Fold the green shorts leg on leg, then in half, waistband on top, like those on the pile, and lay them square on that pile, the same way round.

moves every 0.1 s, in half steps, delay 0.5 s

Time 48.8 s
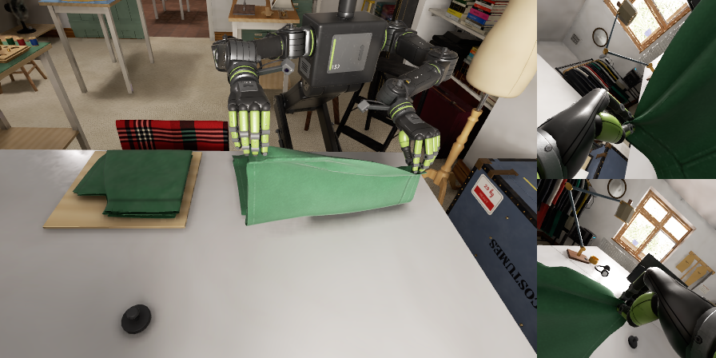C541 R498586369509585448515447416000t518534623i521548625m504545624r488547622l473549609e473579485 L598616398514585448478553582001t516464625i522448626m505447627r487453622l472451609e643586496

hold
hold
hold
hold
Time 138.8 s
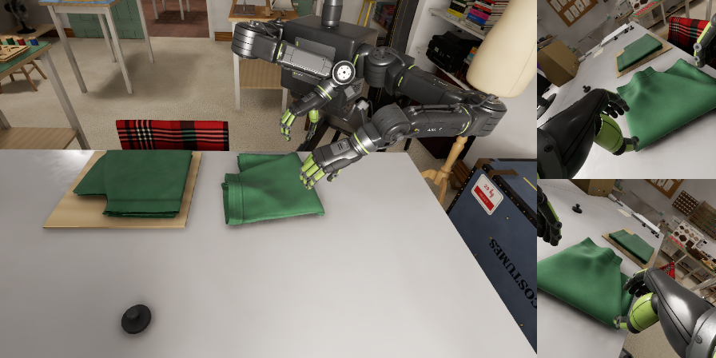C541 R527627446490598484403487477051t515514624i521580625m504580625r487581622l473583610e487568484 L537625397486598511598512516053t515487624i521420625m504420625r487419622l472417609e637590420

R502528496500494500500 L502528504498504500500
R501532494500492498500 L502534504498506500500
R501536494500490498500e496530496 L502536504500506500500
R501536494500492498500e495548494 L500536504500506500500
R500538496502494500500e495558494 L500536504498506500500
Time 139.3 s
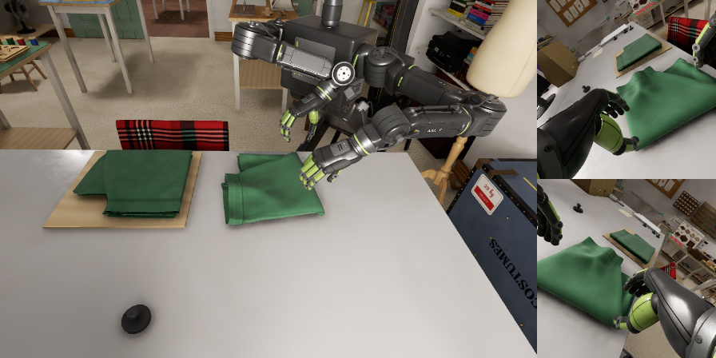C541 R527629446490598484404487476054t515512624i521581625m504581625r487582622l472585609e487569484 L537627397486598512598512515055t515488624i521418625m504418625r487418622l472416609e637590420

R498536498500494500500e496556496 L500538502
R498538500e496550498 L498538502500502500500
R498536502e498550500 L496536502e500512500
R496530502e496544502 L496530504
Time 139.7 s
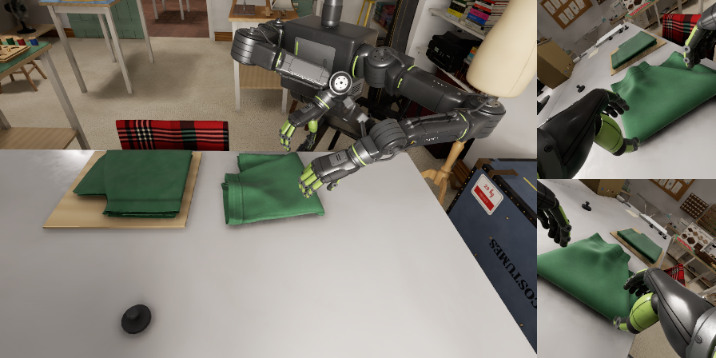C541 R528637444492598484405488470055t515512624i521582625m504582625r487583622l472585609e486576483 L537635397486598512599513511056t515489624i521418625m504418625r487418622l472415609e637591420

R496518502e498528502 L496516500
R496510502e498518502 L498512502
R500502502e502506500
hold
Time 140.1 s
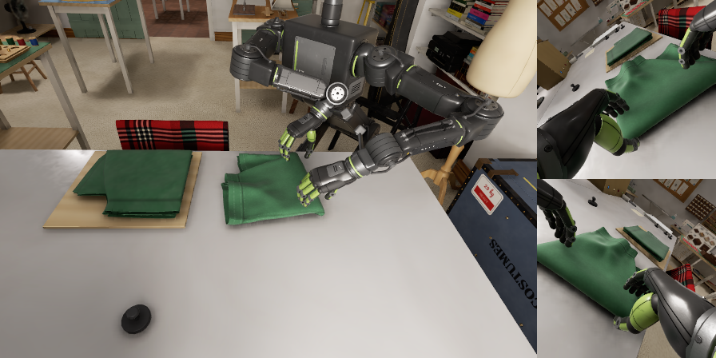C541 R527646443493598484406488467055t515512624i521582625m504582625r487583622l472585609e485587483 L537644397487598512599512509056t515489624i521418625m504418625r487417622l472415609e636593420

hold
hold
hold
R498500502
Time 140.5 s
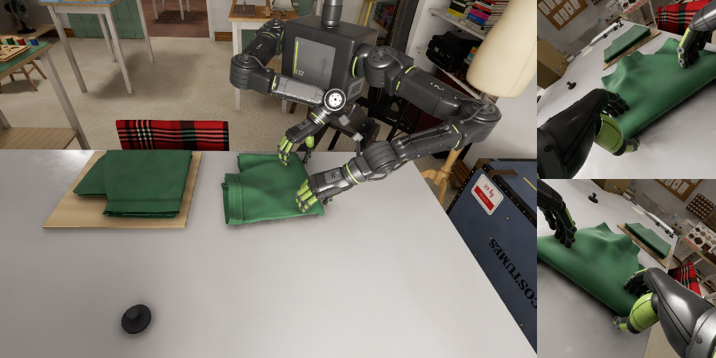C541 R527649443493598484406488468055t515512624i521582625m504582625r487583622l472585609e484592484 L537647397486598512599513509056t515489624i521418625m504418625r487418622l472415609e635594419

R498502502 L500500502
R500504502 L500504502
R500504502 L498506502
R500504502 L498504502
R500504502m500501500 L500504502
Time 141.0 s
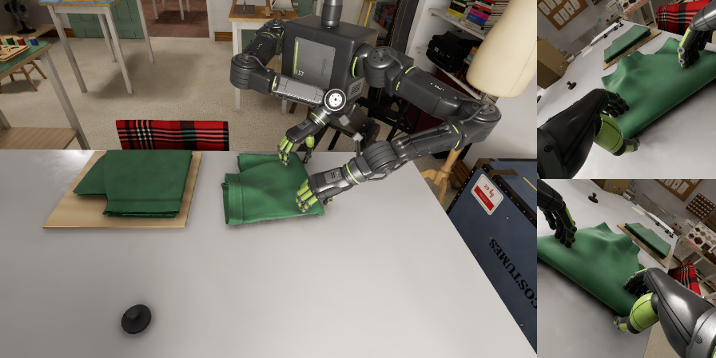C541 R527649443493598484406488468055t515512624i521582625m504582625r487583622l472585609e484591484 L537647397486598512599513509056t515489624i521418625m504418625r487418622l472415609e635594419

R500504502 L500504502
hold
R498504502 L500504502
Rt501499500 Lt500500501m500499501
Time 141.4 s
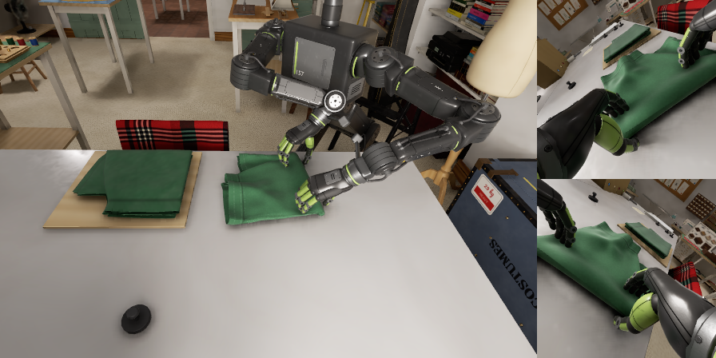C541 R527650443493598484406488468055t515512624i521582625m504582625r487583622l472585609e484592484 L537648397486598512599513509056t515489624i521418625m504418625r487418622l472415609e635594419

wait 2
Lt501501500
Rt500503500i500496500m499497500r500496500l500498500 Lt501497500i500504500m500503500r500504500l500504500
Rt500505500i500495500m500495500r500495500l500496500 Lt500496500i500505500m500505500r500505500l500506500
Ri500495500r500495500 Lt500495500r500505500
Rt500505500i500495500m500495500r500495500l500496500 Li500505500m500505500r500505500l500505500
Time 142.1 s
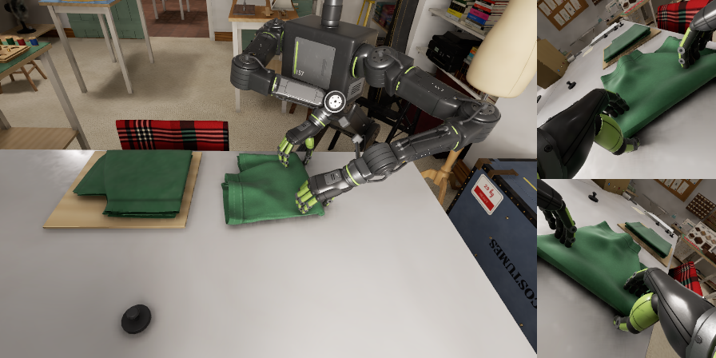C541 R527650444493598484406488468055t515512624i521582625m504582625r487583622l472585609e484592484 L537648397486598511599513509055t515488625i521418625m504418625r487417622l472415609e635594419

Rt500504500i500495500m500495500r500494500l500496500 Lt500496500i500505500m500505500r500505500l500506500
Rt500504500i500495500 Lt500496500m500505500r500505500
Rt500504500i500495500m500495500r500494499l500496500 Lt500496500i500504500m500505500r500506500l500505500
Rt500504500i500495500r500494499l500496500 Lt500495500i500505500m500505500r500506500l500505500
R502504502t500504500i500495500m500496500r500494500 L502506504t500495500m500505500r500506500l500505500
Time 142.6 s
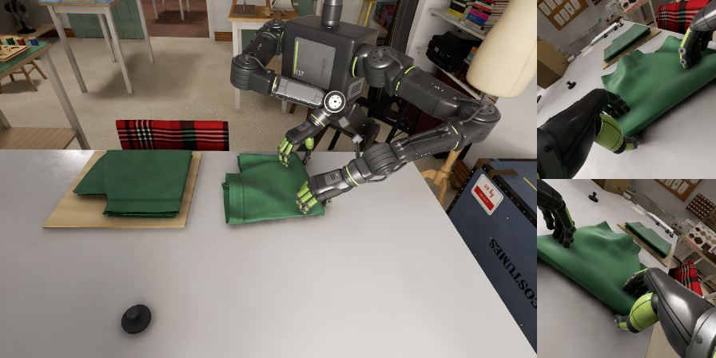C541 R527650444493598484406488468047t515516624i521577625m504579625r487578622l472581610e484592484 L537648397486598511599513509049t515485625i521423625m504421625r487422622l472422609e635594419

Rt500504500i500495500m500499500r500495500l500496500 Lt500495500i500505500m500505500r500506500l500505500
Rt500504500i500495500m500501500r500495500l500496500 Lt500494500i500505500m499500500r500506499l500505500
Rt500505500i500494500r500494500l500496500 L502506502t500494500i500505500r500507499l500505500
Rt500505500i500494500r500494500l500495500 Lt500494500i500506500r500506499l500505500
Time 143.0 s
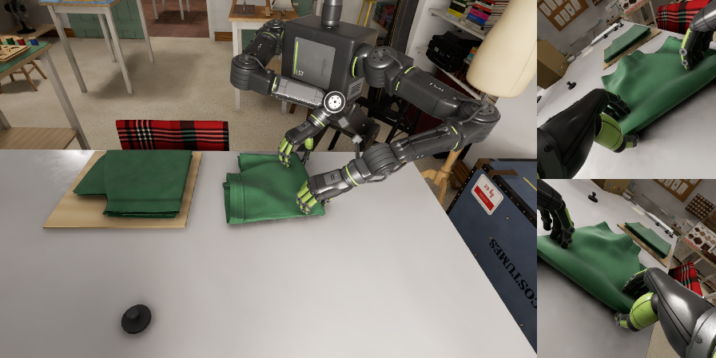C541 R527650443492598484406487468039t515520624i521572625m504576625r487573622l472575610e484592484 L536648397486598511599514509041t515482625i521427625m504424625r487428622l472428609e635594419

Rt500505500i500493500r501498499l500495500 Lt500493499i500507499m500499500r500505500l501505500
Rt499506500i500492500l500495500 Lt500493499i500508499r500505500l501505500
Rt499506500i500491499l500494500 Li500503499r500505500l500505500
Rt499507500i499496499l500494500 Lr500506500l500505500
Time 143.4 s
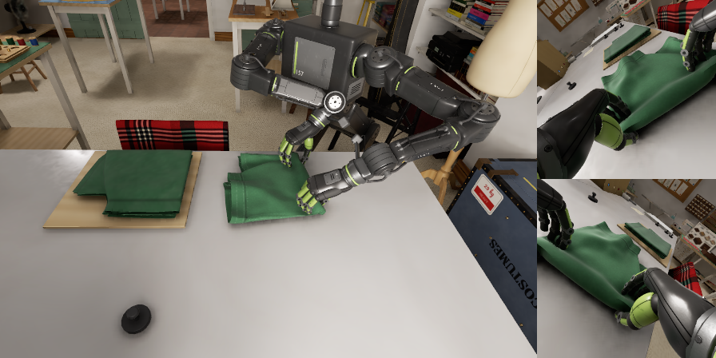C541 R527650443492598484406487468033t515523625i521568626m504576625r487570622l472571610e485592484 L536648397485598511599514509033t515476625i521430626m504425625r487434622l472435609e635594419

Rt500505499r500499500l500494500 Lt499494499r500506499l500505500
Rt501514496i499487496m500497500l500501500 Lr500504499l500505500
Rt502527490i499478493m500493499r500497499l500502500 Lt499494500i500502500r501502499l500505500
Rt503537483i499473490m500490498r500495499 Lt500495499i500504499m500501500r501494499l499496501
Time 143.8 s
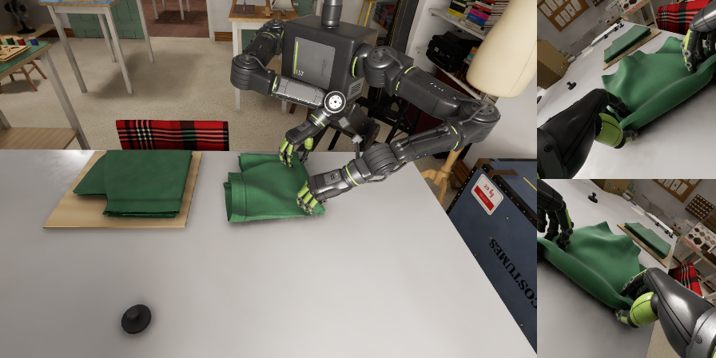C541 R527650443492598483406487468029t515526625i522565627m504575625r488570622l472565610e485592484 L536648397485598511599514509028t516472625i521432626m504425625r487438622l473441609e635594419

Rt502529485 Lt502481494i500512497m500505500l500486500
R498504504t502527487m500495499r500496499l501499500 Lt503468486i500520494m500509498r500497500l501487500
Ri491481492r500496499 L500504502t504465483i500521493m500510498r500504499
Ri490481492m500496499l500498500 Lt503474486i499519493r500504499
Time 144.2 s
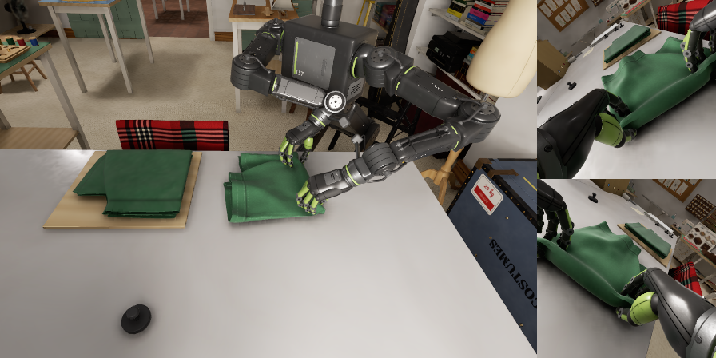C541 R527650443492598483406487468014t517536623i521559626m504572624r488570622l472562610e485592484 L536648397485598511599514509028t515471625i521431626m504425625r487440622l472447609e635594419

Rt502527486i491479491m500495499l500498500 Lt502479489m500505499r500504499
Ri493477491 Lt502479489m500505499r500503499l500501500
Rl500498500 L502506502500500500500i500520493
R498506504502500502500t506527486i500474489m500496499 L502506500498500500500t502478489r500503499l500502500
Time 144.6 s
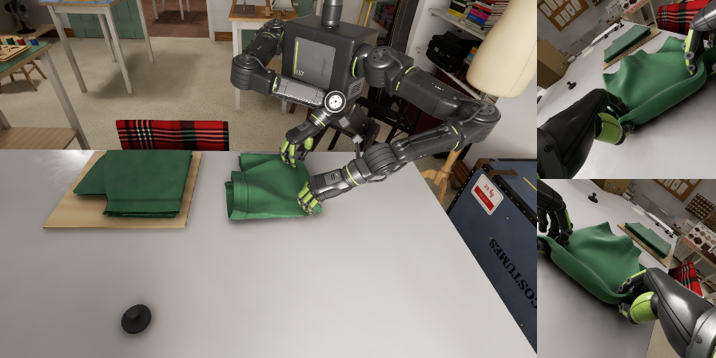C541 R527650443492598483406487468006t518541622i529557625m505567623r488567621l473562610e484592484 L536648397485598511599514509006t517455620i521436625m504431624r488436622l473434610e635594419

R498506504t507528486i501474489m500496499l500498500 L502506500498500500500i499521493m500505499
R498506504502500502500i501473489 L502506502500500500500t502478488
R498504504500500502500r500497500 L502506502500500502500l500501500
R498504502500500502500t505529485m500496499l500499500 Lt502477487i499522492m500506498
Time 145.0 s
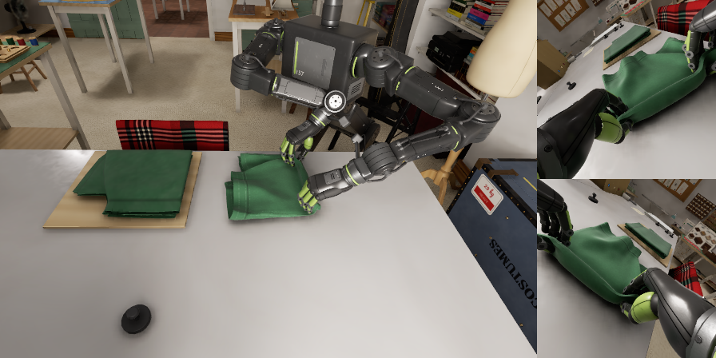C541 R527650443493598483406487468005t512541622i518559626m504565623r487566621l472560610e484592484 L536648398485598512599514509005t517454620i521436625m504433624r487438621l473435609e636594419

R498506502500500502500 L502506500498500502500l500501500
R498506502500500504500t505530484r500496499l500499500 L502506500498500504500
R500504504500500504500i497473488m500495498 L502506500498500504500
R500504502500500504500 L502506500498500504500
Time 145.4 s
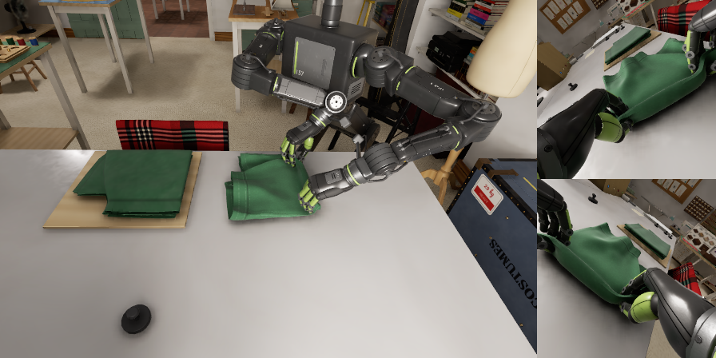C541 R527650443491598483406485468005t515541622i522558627m505564623r488565621l472558610e485592483 L536648398483598511598516508004t517454621i521435626m504434624r487438621l473436609e636594420

R498504502500500504500t505531484 L502506500499500506500
R498504502500500504500l500499500 L502506500499500506500
R498506502500500504500r501497499 L502504500499500506500
R496506502500500504500 L500504500499500506500
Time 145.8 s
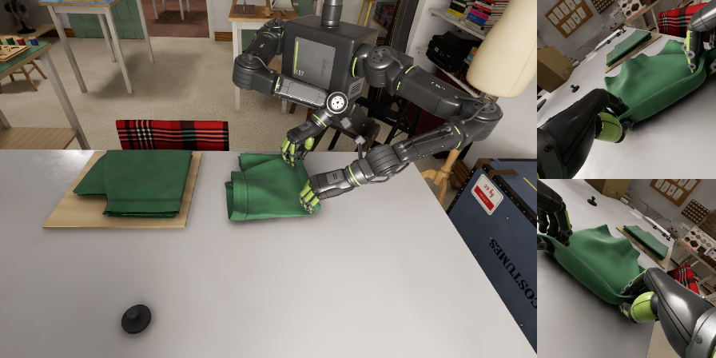C541 R527650443488598482407483468005t515541623i522557627m505564623r487564621l472557610e487591483 L537648398479597510598520508004t517454621i521435626m504434624r487438621l473437609e637594421

R494504503i497472488 L500506500
hold
L500504500500498500500
Rt505532483m500495499l501499499
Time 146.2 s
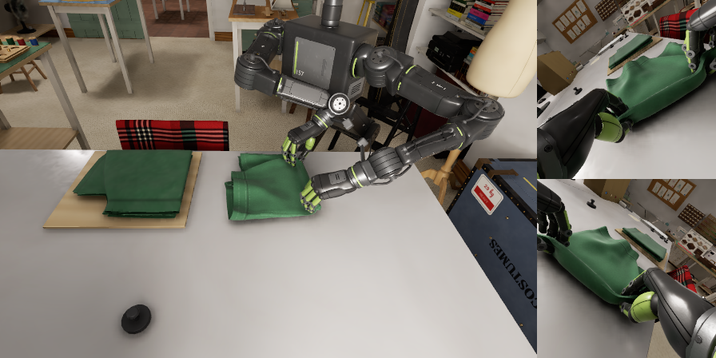C541 R527650443485597482407479468005t515541623i521557627m505563623r487564621l472556610e488591482 L537648398474596509596526507004t517453620i521435626m504434624r487438621l473437609e639593422

hold
hold
Rt505533483m500495498e508490497
R496502502 L500502500
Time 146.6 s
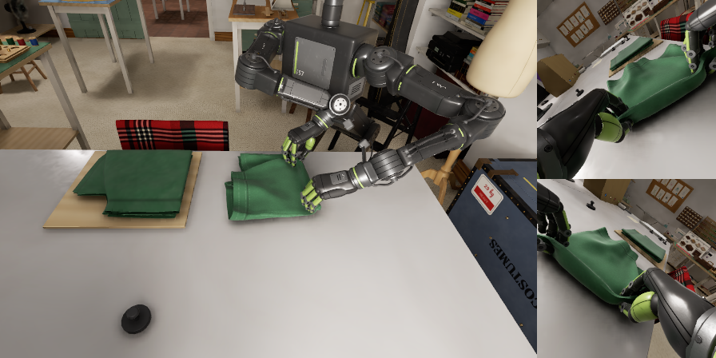C541 R527650443484597481408478468005t515540623i523556627m505563623r488563621l472556610e489591482 L537648398472595508596528508004t517453620i521435626m504434624r487438621l473437609e640593422

R496492502i496473488e504484500 L500492500e500488500
R496476502i496472488l500499500e502472500 L500474500e500470500
R498458502e504458500 L498456500e500458500
R498446502t505534482r500498500e502452500 L498446500i499523492e500454500
R500444504m500495498e502450500 L500442502e502452500
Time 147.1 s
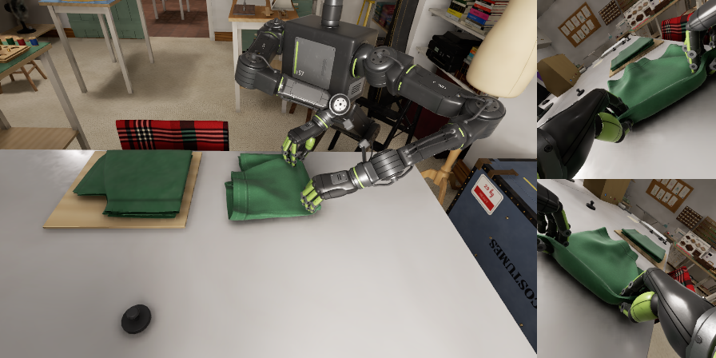C541 R527650443484597482408478468005t515540623i523556627m505562624r488563621l473555609e489589482 L537648398471595508596528508004t517453620i521435626m504434624r487438621l473437609e640593422

R500458504e504460500 L500454502l500501500e500460500
R500460504r500497499e504464500 L500458500t503477487e500464500
R500458502l500499500e504462500 L500460500e500462500
R500468504m500495498e504466500 L498466502m501505498e500462500
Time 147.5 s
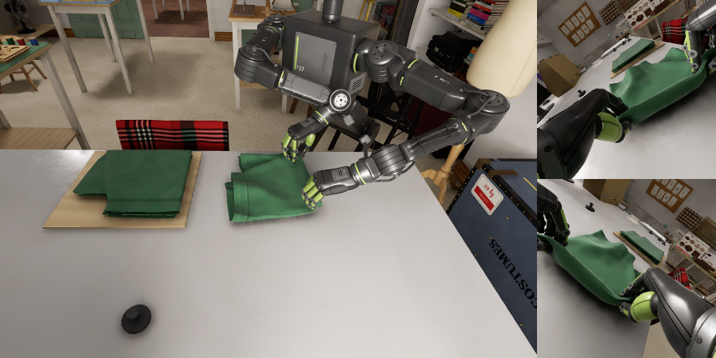C541 R527643443484597482408479468004t515539624i522555627m505562624r488562620l473554609e489581482 L537642397472596509596528508003t517453620i520435626m504435624r487439621l473437609e640585422

R500484504e506480499 L498482502e498474498
Li501523491
hold
hold
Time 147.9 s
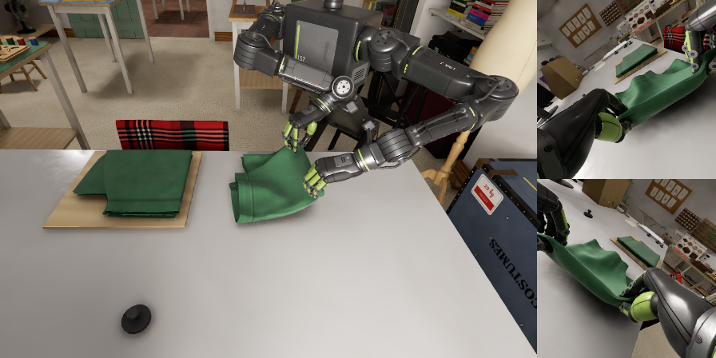C541 R527633443484597482408479468004t515539624i522555627m505562624r488562621l473554609e489572482 L537632397472596509596527508003t517453620i519436626m504435624r487439621l473438609e640576422

hold
hold
L500496502
hold
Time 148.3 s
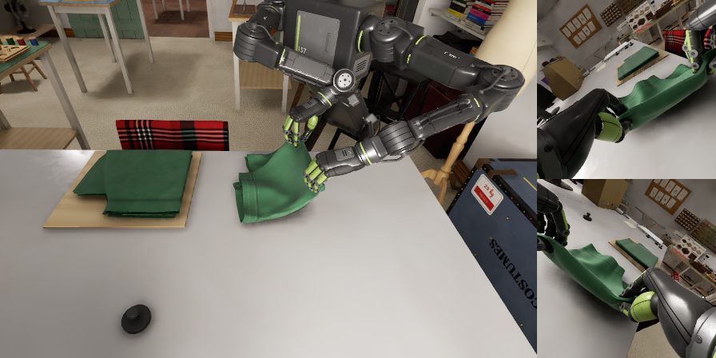C541 R527631443484597482408479468004t515539624i522555627m504561624r488561621l472554609e489569482 L537630397472596509596527508003t517453621i520436626m504435624r487439621l473438609e639573422

R498494502 L500492502
R498490502 L498488502
R498482502 L496480500500500498500
R496476502 L494474499
R492470503e496474500 L490468499500500496500e500498498
R490464501e494466503 L488462499e496500496
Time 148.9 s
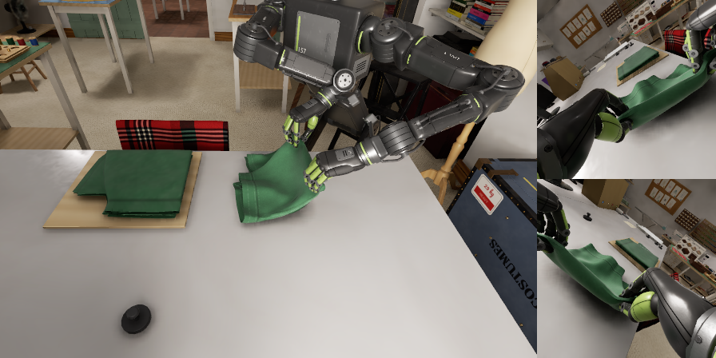C541 R527631443484597482408479468004t515539624i522555627m504561624r488561621l472554609e489569482 L537629397472596509596527508003t517453621i521436626m505435624r487439621l473438609e640573422

R486458502e488466503 L484454498500500496500e489498491
R484454502e487468506 L482450498501502494500
R480452502502500498500e483468508 L478450498501500494500
R478452500e481466510 L478450498499500494500
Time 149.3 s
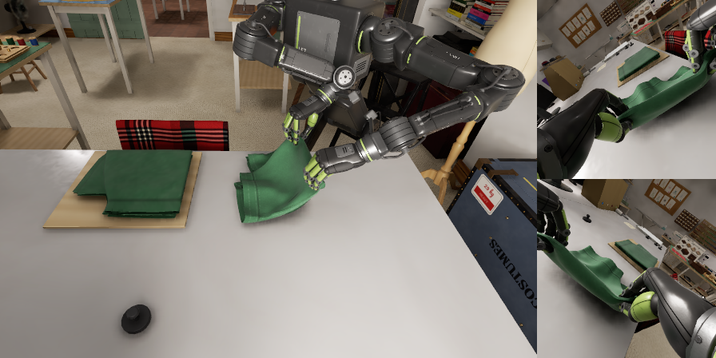C541 R526627443484597482408479468004t515539624i522555627m504561624r488561621l472554609e488566482 L536626397473596509596526508003t518453621i521436626m505435624r487439621l473438609e639573422

R476452501 L476450501500500496500
R474452501500498500500 L476450499500500496500
R474454501500496502500 L474452499500498500500
R472458501500496504500 L474452499500496502500
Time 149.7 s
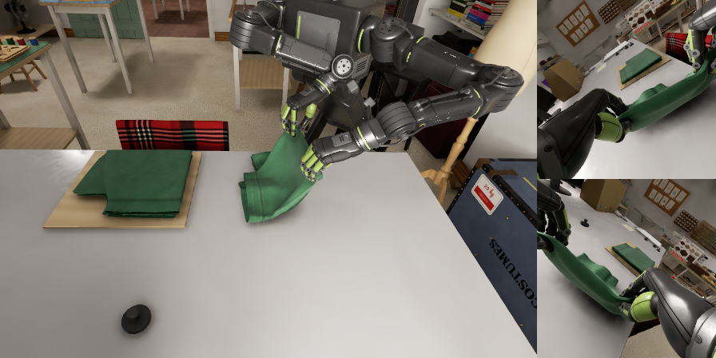C541 R523618443484597482408479468004t515539624i522555627m504561624r488561621l472554609e484559484 L533617396477597509597523508003t518453621i521436626m505435624r487439621l473438609e635572419

R470458501498496504500 L474456499498494504500
R468458502498496504500 L472456499
R466460502498496504500e480458522 L472458499498496504500
R464462504500496504500e483448526 L470462501498496504500
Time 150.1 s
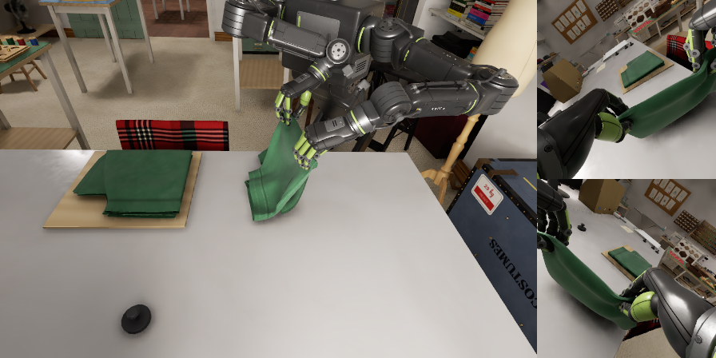C541 R518608442485597482408480467004t515539624i522555627m504561624r488561621l472554609e479552487 L528607396480597509598519508003t518453621i521436626m505435624r487439621l473438609e630573416

R462464504500496504500 L470464503498494504500
R460466504498496504500 L470464503
R458468507498496504500 L468466506498496502500
R458470507500496504500 L469468510498494504500
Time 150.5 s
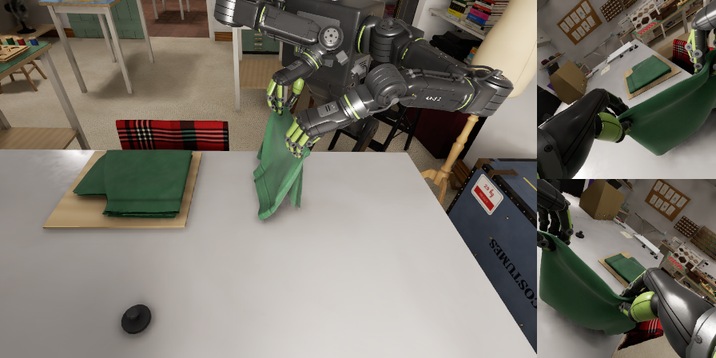C541 R511600441483597481409478464004t515539624i522555627m504561624r488561621l472553609e474544491 L522598395477597508597522511003t518453621i521436626m505435624r487439621l473438609e625572413

R459472509498492504500i496472487e474468535 L471472511498490504500
R459476509498486504500e475458543 L474476515498486504500
R459478511498484504500 L474478519496484504500
R457480511496484504500 L474478521496484504500
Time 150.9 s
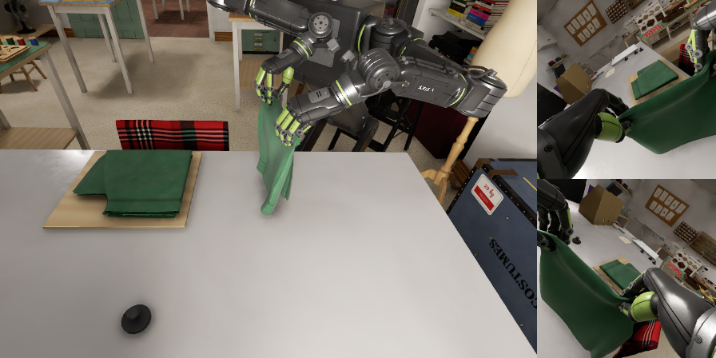C541 R503593441482596480411475462004t515539624i522555627m504561624r488561621l473553609e468538497 L515591395475597507596524514003t518453621i521436626m505435624r487439621l473438609e619572411

R455482513496482504500 L474478521496484504500
R451480514498482504500r500498500 L472480523496482504500
R451480514498484504500 L473482527496484504500
R451482514496484504500 L473482529496484504500
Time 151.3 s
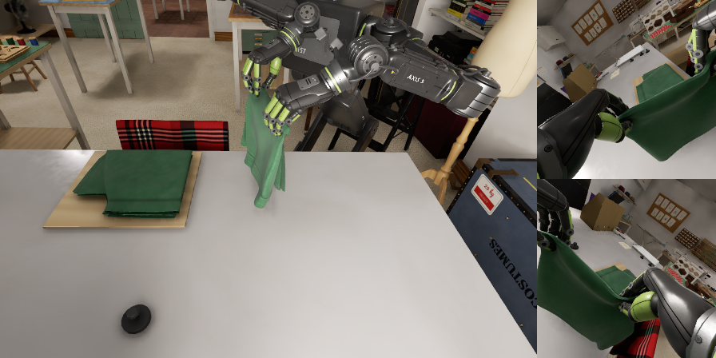C541 R494588442481596478415472456004t515539624i523555627m504561624r488561621l473553609e462531506 L509586397472596504594527521003t517453621i521436626m505435624r487439621l473438609e615570409

R453484515496484504500r500497499 L475484529498484504500
R453484515498486504500e460518557 L475484529498486504500
R451484516498486504500 L475484529496486504500e469492493
R451488516498486504500 L475486529496486502500e463488494
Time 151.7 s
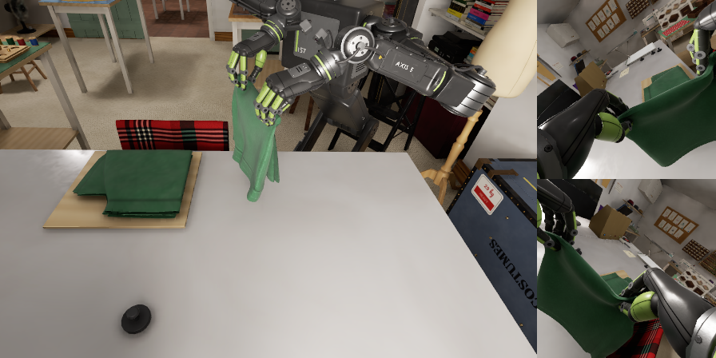C541 R484584444481595474422469446004t516539624i523555627m504561624r488560621l473553609e452530517 L503582401469595498590530532003t517453621i521436626m505435624r487439621l473438609e610569408

R451486516496486504500 L475486529498486502500
R451488516496486504500 L475488531498488502500
R451488516498488502500 L477488531498488504500
R455488515498488502500 L477488529498488504500
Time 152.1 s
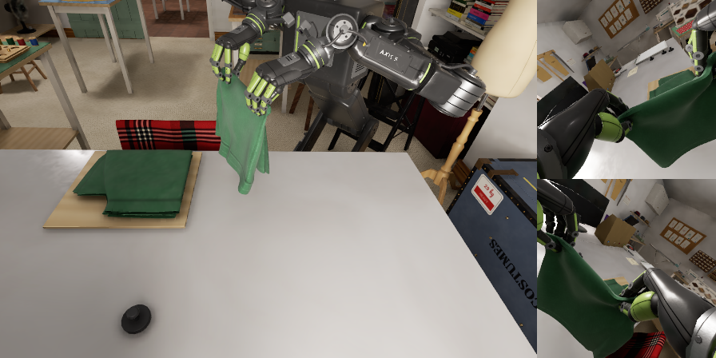C541 R474581446482594470429466438004t516539624i523555627m504561624r487559621l473553609e444533530 L497579406466594493584534542003t517453621i521436626m505435624r487439621l473438609e603568406

R461490514498490502500 L481490526498490502500
R465492512498490502500 L482490522498490500500
R471492509498492502500 L486492520498492502500
R477494509498494502500 L490494515498494502500
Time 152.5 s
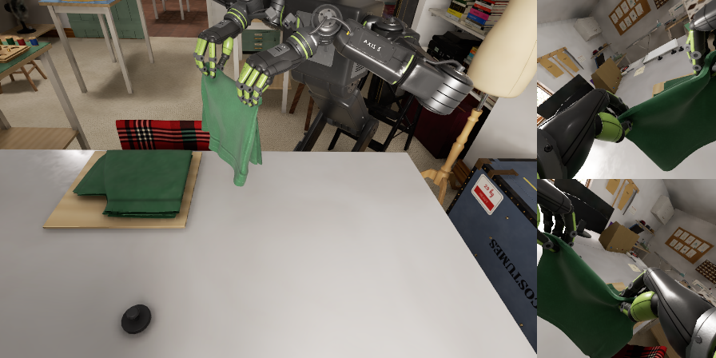C541 R463579448482592466437463431004t516539624i523555627m504561624r487559621l473553609e438536543 L492577412465593488579536549003t517453620i521436626m505435624r487439621l473438609e595567405

R487494506 L497496508
R494496505 L498496504
R500496502 L502496502
hold
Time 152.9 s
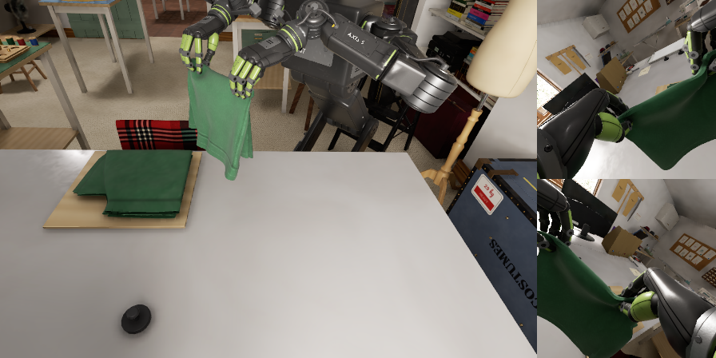C541 R454578451484592464443461427004t516539624i523555627m504561624r487559621l473553609e435539552 L487575417465592484574538555003t517453620i521436626m505435624r487439621l473438609e586566405

hold
hold
hold
hold
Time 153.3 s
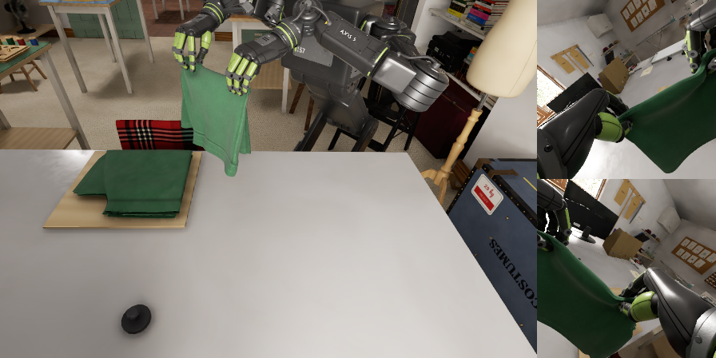C541 R452577451484592463445461426004t516539624i523555627m504561624r487559621l473553609e435540555 L485575418464592483573539556003t517453620i521436626m505435624r487439621l473438609e584566405

hold
hold
hold
hold
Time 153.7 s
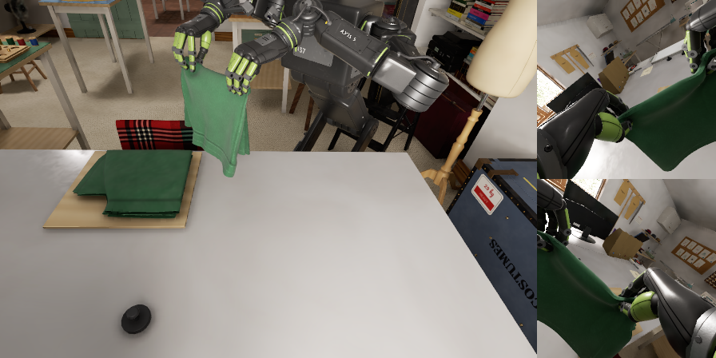C541 R452577451484592463445461426004t516539624i523555627m504561624r487559621l473553609e435540555 L486575418464592483573539556003t517453620i521436626m505435624r487439621l473438609e584566405

hold
hold
hold
hold
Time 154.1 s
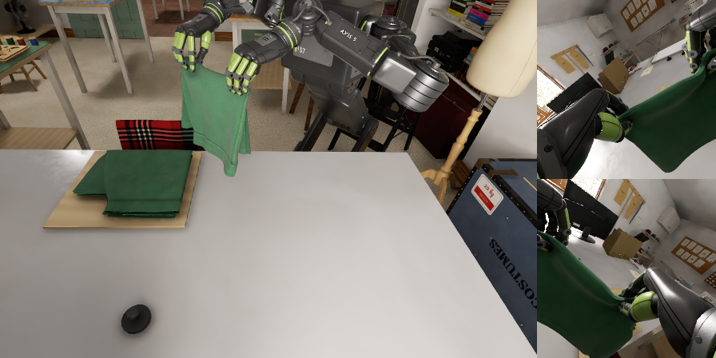C541 R452577451484592463445461427004t516539624i523555627m504561624r487559621l473553609e435540554 L486575418464592483573539556003t517453620i521436626m505435624r487439621l473438609e584566405

hold
hold
hold
hold
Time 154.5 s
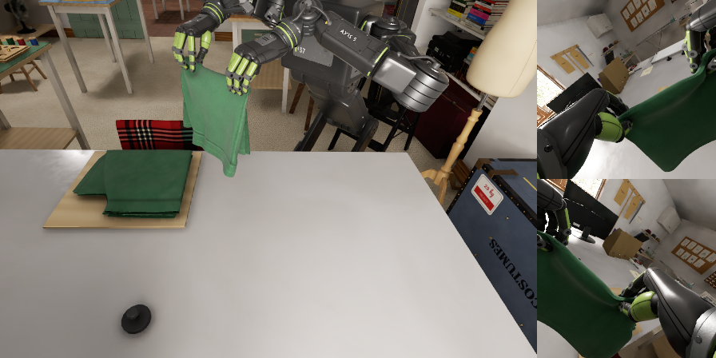C541 R452577451484592463445461426004t516539624i523555627m504561624r487559621l473553609e435540554 L486575418464592483573539556003t517453620i521436626m505435624r487439621l473438609e584566405

hold
hold
hold
hold
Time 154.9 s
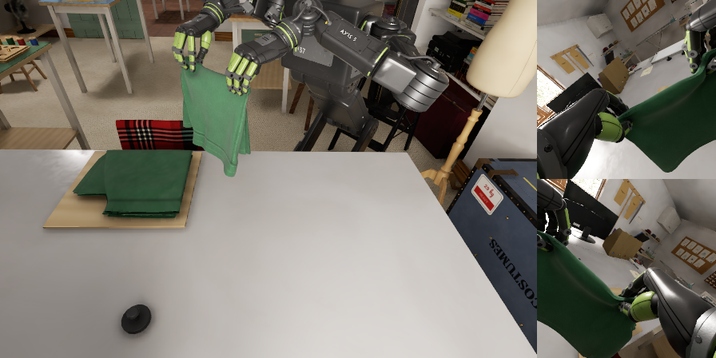C541 R452577451484592463445461426004t516539624i523555627m504561624r487559621l473553609e435540554 L486575418464592483573539556003t517453620i521436626m505435624r487439621l473438609e584566405

hold
hold
hold
hold
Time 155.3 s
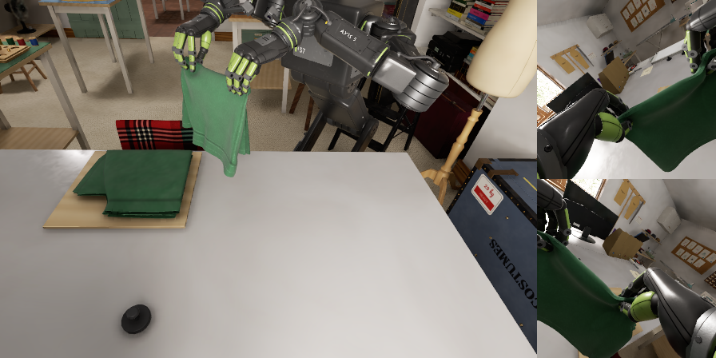C541 R452577451484592463445461426004t516539624i523555627m504561624r487559621l473553609e435540554 L486575418464592483573539556003t517453620i521436626m505435624r487439621l473438609e584566405

hold
hold
hold
B500499501
B498492506
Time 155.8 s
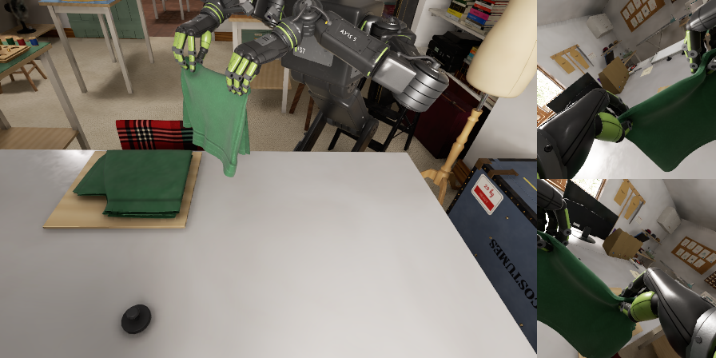C541 R452577451484592463445461426004t516539624i523555627m504561624r487559621l473553609e435540554 L486575418464592483573539556003t517453620i521436626m505435624r487439621l473438609e584566405

B494480514
B491467522
B488457529
B486449535
B485442540
L502498498500498500500 B485439542
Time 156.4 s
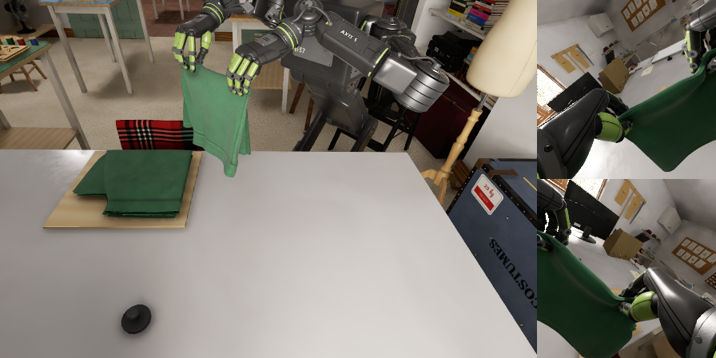C541 R452577451485592463446461425004t516539624i523555627m504561624r487559621l473553609e432540555 L487576419464592483572539558003t517453620i521436626m505435624r487439621l473438609e585566409

B485440542
B485443540
B486448536
B488455531
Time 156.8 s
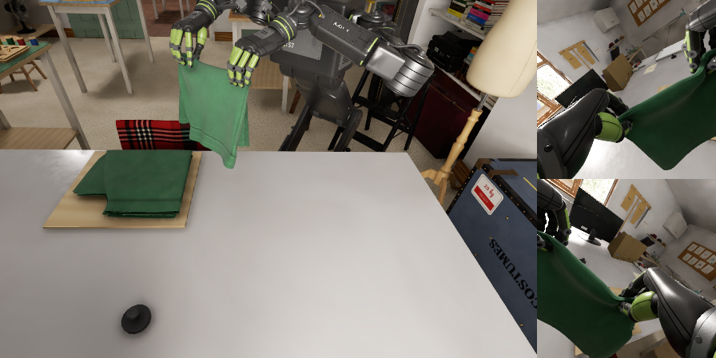C541 R447577461489591461454461420004t516539624i523555627m504561624r487559621l473553609e418540561 L485575432467592479566539564003t517453620i521436626m505435624r487439621l473438609e584566431

L506498499 B491464525
B494476517
B497488509
B500494505
